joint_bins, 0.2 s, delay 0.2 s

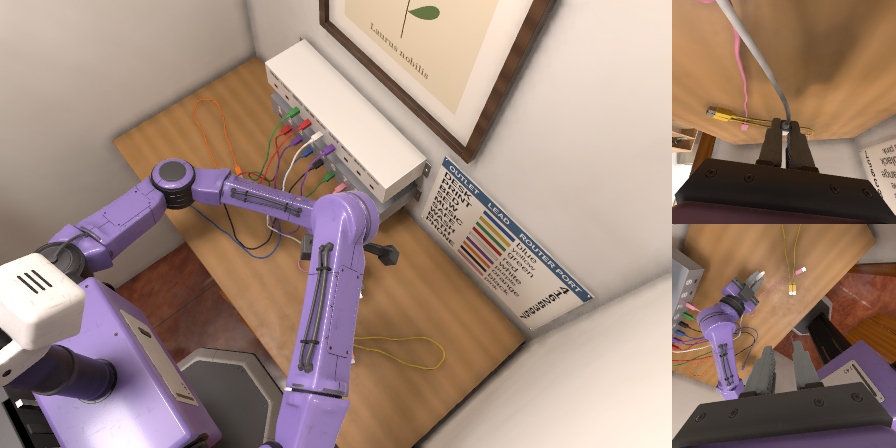R joints 152 18 51 80 16 -117 -59, 449 -77 403, -13 11 -99, -64 -77 0, 27. L joints 77 21 94 75 -55 -65 -44, 553 -70 69, -3 -65 -76, 96 -23 15, 12. Torso joints 726. Base. Camera 290 -302 1220, 26 31 -91, 78 -63 1

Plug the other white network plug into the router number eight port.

128 128 128 129 127 129 128 73 140 129 114 147 75 140 187 0 129 128 128 128
